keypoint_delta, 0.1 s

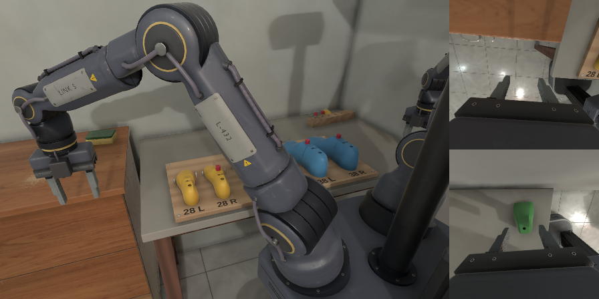R 649 443 792, 0 100 1, 36 0 -93, 62. L -346 369 465, 0 100 0, 96 0 28, 60. Base. Camera 499, -2 49 87, 100 3 0

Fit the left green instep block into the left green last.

R500506500 B500500500
